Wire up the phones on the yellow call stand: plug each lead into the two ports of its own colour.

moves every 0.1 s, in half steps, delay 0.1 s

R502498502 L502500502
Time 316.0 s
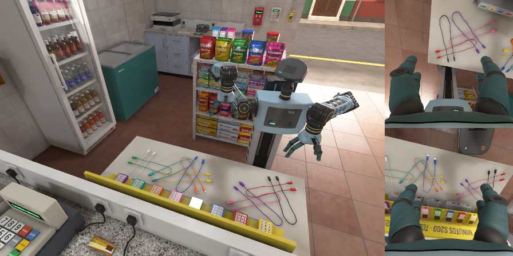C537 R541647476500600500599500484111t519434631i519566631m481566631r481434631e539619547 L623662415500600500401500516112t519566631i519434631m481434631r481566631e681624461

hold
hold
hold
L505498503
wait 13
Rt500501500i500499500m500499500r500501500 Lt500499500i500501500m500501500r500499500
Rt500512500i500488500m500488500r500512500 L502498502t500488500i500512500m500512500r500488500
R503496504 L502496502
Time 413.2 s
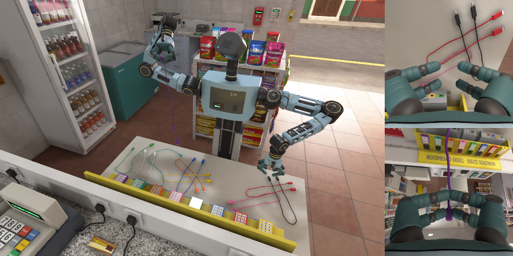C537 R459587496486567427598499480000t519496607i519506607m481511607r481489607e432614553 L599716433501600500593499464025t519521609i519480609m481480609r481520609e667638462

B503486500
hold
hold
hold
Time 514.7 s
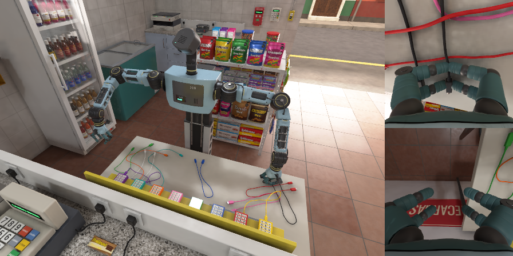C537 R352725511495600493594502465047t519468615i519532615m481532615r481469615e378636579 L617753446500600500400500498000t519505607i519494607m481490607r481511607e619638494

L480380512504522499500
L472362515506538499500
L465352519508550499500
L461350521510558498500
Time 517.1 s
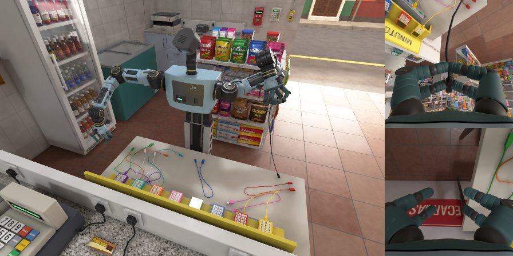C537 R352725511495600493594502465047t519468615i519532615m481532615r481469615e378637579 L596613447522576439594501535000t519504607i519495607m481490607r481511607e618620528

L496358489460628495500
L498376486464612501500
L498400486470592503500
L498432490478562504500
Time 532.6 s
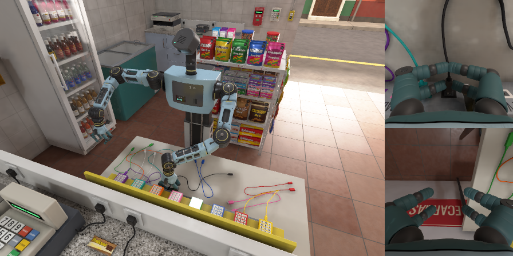C537 R352725511495600493594502465047t519468615i519532615m481532615r481469615e379636579 L467749433500600498593500464000t519504607i519495607m481490607r481511607e538672456

L495498483
L494498481
L494500479
hold
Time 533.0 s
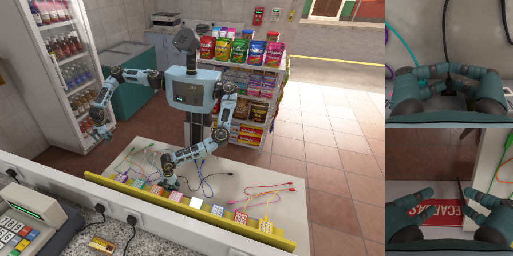C537 R352725511495600493594502465047t519468615i519532615m481532615r481469615e379637579 L467749432499600497593500464000t519504607i519495607m481490607r481511607e536672456

hold
L498498488
hold
hold
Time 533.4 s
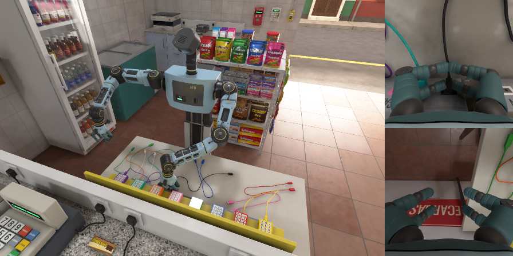C537 R352725511495600493594502465047t519468615i519532615m481532615r481469615e378637579 L467749431499600497593500464000t519504607i519495607m481490607r481511607e536672456

L501498496
L502496502
L505496503t500492492i500515486m500516486r500483486
Lt500503499i500502497m500505497r500495497
L502496502t500511502i500491502m500495502r500504502
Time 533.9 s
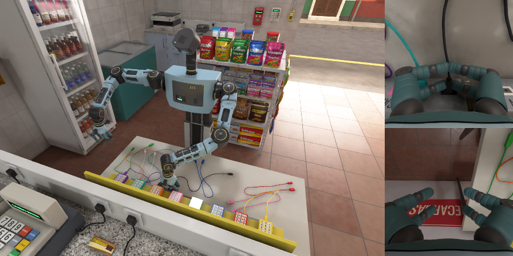C537 R352725511495600493594502465047t519468615i519532615m481532615r481469615e378637579 L467749431499600497593500464000t519504607i519495607m481490607r481511607e537672456

Lt500512503i500489502m500494502r500505502
Lt500511503i500488503m500494502r500505502
Lt500505501i500494501r500504501
Lt500501500m500499500r500502500
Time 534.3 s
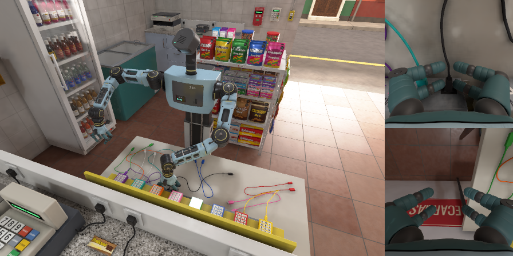C537 R352725511495600493594502465047t519468615i519532615m481532615r481469615e379636579 L467748431499600497593500464016t519517609i519484609m481484609r481516609e537672456

Lt500499500r500501500
Li500501500m500501500r500499500
Lt500499500
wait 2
L505476503t500502500i500498500m500498500r500502500
L508452509500496502500
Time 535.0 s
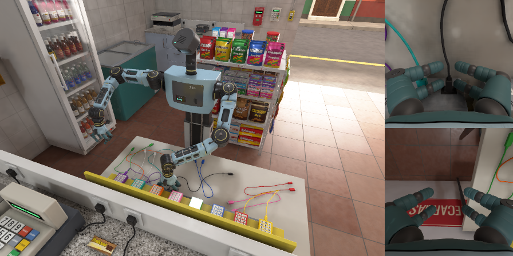C537 R352725511495600493594502465047t519468615i519532615m481532615r481469615e379636579 L467748431499600497593500464016t519516609i519484609m481484609r481516609e537671456

L524428530500480502500
L545422555500458500500e567484480
L575432576502430500500
L602450581502410500500
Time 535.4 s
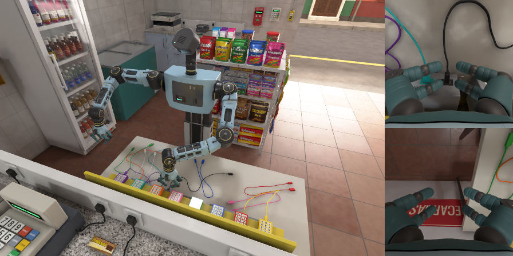C537 R352725511495600493594502465047t519468615i519532615m481532615r481469615e379636579 L470738436499600497597500476020t519518609i519482609m481482609r481518609e547669453

L624470567504394499500
L634482545504388499500
L637488526504384499500
L639492513504382499500
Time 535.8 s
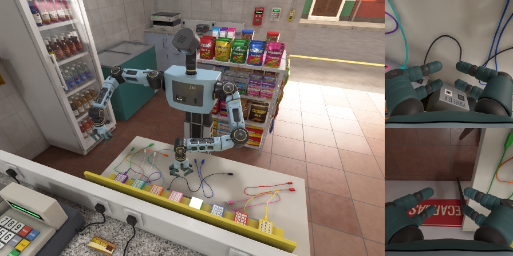C537 R352725511495600493594502465047t519468615i519532615m481532615r481469615e379636579 L486733446499600497597501525020t519518609i519482609m481482609r481518609e563671454

L641492507502382500500
L647492504502382500500e629464548
L655492502502386500500
L661492501502392500500
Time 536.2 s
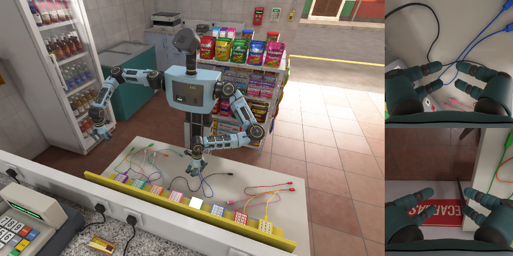C537 R352725511495600493594502465047t519468615i519532615m481532615r481469615e379636579 L509731447500600499561501579020t519518609i519482609m481482609r481518609e584669461

L657492504502410500500
L645492506502432500500
L615494508500458500500
L585496507
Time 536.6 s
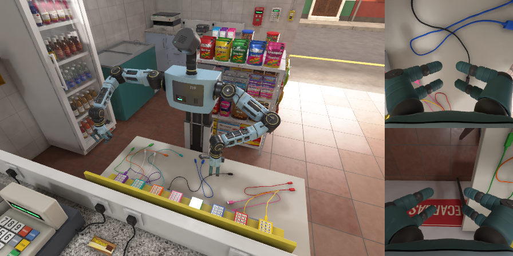C537 R352725511495600493594502465047t519468615i519532615m481532615r481469615e378636579 L537730448500600499508501600020t519518609i519482609m481482609r481518609e607652474

L552496505
hold
L513498502
L504500501
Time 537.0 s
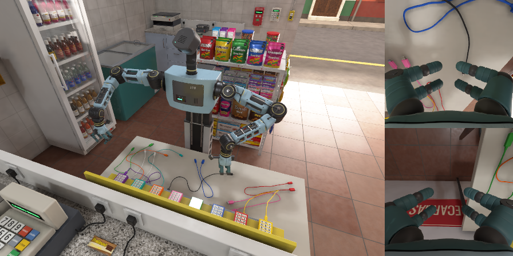C537 R352725511495600493594502465047t519468615i519532615m481532615r481469615e378636579 L545729448500600499502501600020t519518609i519482609m481482609r481518609e611647477

hold
hold
hold
L509512515500504500500
L516524530500506500500
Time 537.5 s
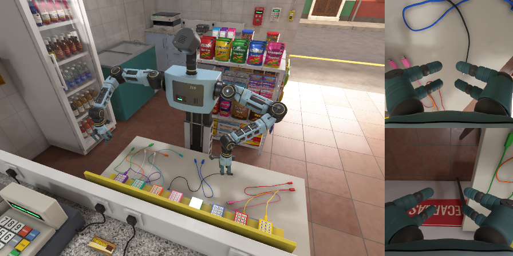C537 R352725511495600493594502465047t519468615i519532615m481532615r481469615e378636579 L545729448500600499502501600020t519518609i519482609m481482609r481518609e611647477

L527544550502514500500
L534558563502518500500
L537570569502518500500
L534574565500514500500
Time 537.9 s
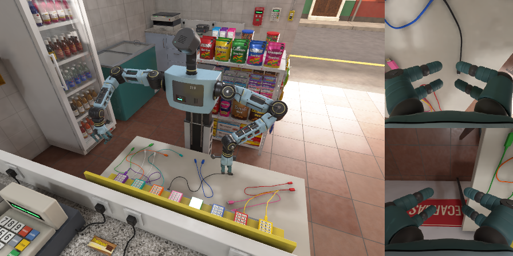C537 R352725511495600493594502465047t519468615i519532615m481532615r481469615e378636579 L549737456500600500510500600020t519518609i519482609m481482609r481518609e612646479

L525566548
L516552530500504500500
L509534515
hold
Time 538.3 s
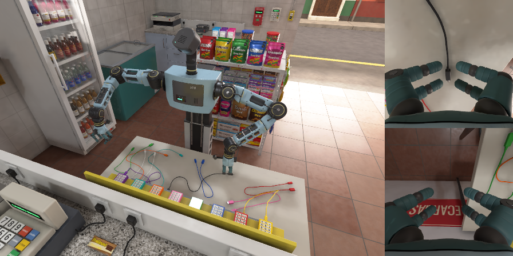C537 R352725511495600493594502465047t519468615i519532615m481532615r481469615e378636579 L553748463500600500515500599020t519518609i519482609m481482609r481518609e613648481

L503508504
L500502502
hold
hold
L501508496500498500500
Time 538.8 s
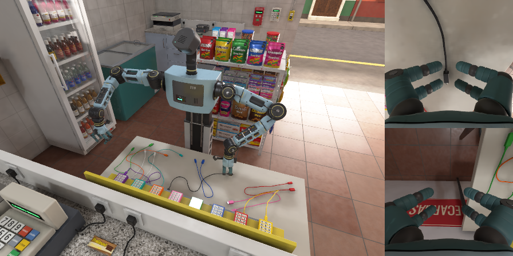C537 R352725511495600493594502465047t519468615i519532615m481532615r481469615e378636579 L553749464500600500515500599020t519518609i519482609m481482609r481518609e613649481

L501518492500496500500
L501528492
L501534494498496500500
L502530498
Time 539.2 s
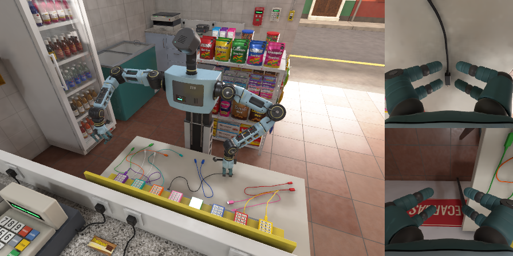C537 R352725511495600493594502465047t519468615i519532615m481532615r481469615e378636579 L553752462501600500513500599020t519518609i519482609m481482609r481518609e611652480

L502524500
L502514502500498500500
L500508502
hold
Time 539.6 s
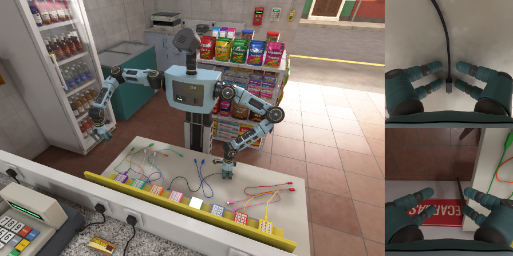C537 R352725511495600493594502465047t519468615i519532615m481532615r481469615e378636579 L553755462500600500512500599019t519518609i519482609m481482609r481518609e611653480

hold
Lt500496501i500504501m500505501r500495501
hold
Lt500496501i500504501
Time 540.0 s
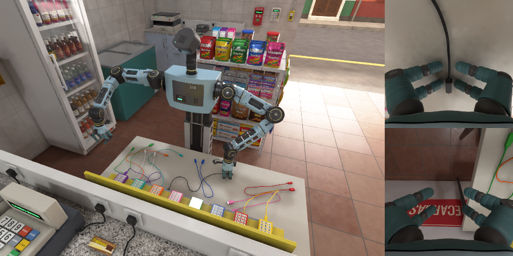C537 R352725511495600493594502465047t519468615i519532615m481532615r481469615e378636579 L553755462500600500511500599014t519515609i519485609m481485609r481515609e611653480

Lt500495500i500505500m500505500r500495500
Lt500495500i500505500m500505500r500495500
Lt500495500m500499500r500501500
Lt500496500i500504500m500499500r500501500
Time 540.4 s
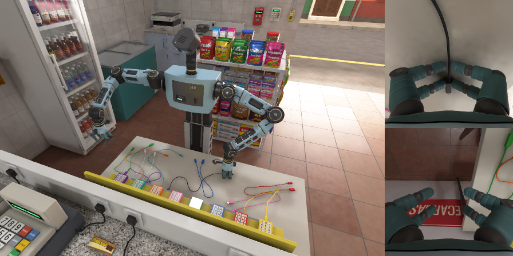C537 R352725511495600493594502465047t519468615i519532615m481532615r481469615e378636579 L553755462501600500511500599003t519509609i519490609m481488609r481512609e611654480

Lt500495500i500504500
Lt500496501i500504501
Lt500496501i500504501
Lt500496501i500504501
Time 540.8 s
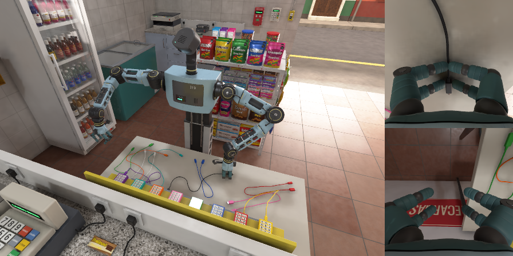C537 R352725511495600493594502465047t519468615i519532615m481532615r481469615e378636579 L553755462500600500511500599000t519506609i519492609m481487609r481513609e611653480

Lt500499500i500501500
L504506501500500500500t500493494i500511492m500511493r500489493
Lt500488487i500519481m500520483r500480483
Lt500484483i500523474m500524476r500477476
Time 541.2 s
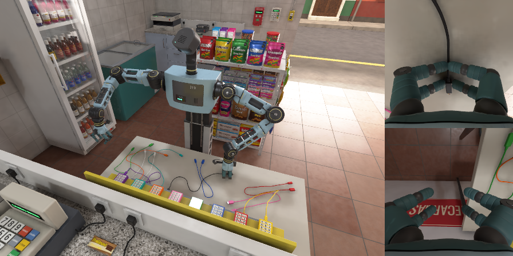C537 R352725511495600493594502465047t519468615i519532615m481532615r481469615e378636579 L553755462500600500511500599000t519505608i519493608m481489608r481511608e611653480

Lm500522477r500478477
Lt500485486i500522477
Lr500479478
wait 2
L500478500500502500500
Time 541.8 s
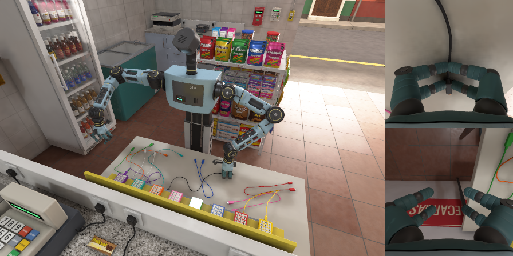C537 R352725511495600493594502465047t519468615i519532615m481532615r481469615e378636579 L553755462500600500511500599000t519504607i519494607m481489607r481510607e611654480

L493450495500506500500
L479414484500524500500
L464390470500546502500i500521476
L445372455500572502500
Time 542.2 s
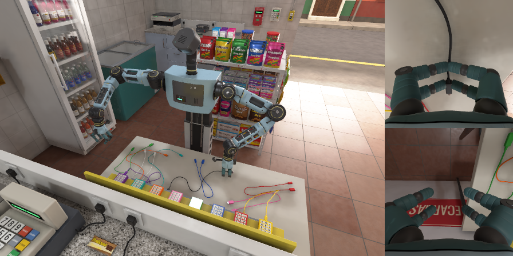C537 R352725511495600493594502465047t519468615i519532615m481532615r481469615e378636579 L551747460500600500518500598000t519504608i519494608m481489607r481510607e612650480

L430362441500594502500
L426358438502608502500
L428364442502616502500
L428398450503618504500e456524447
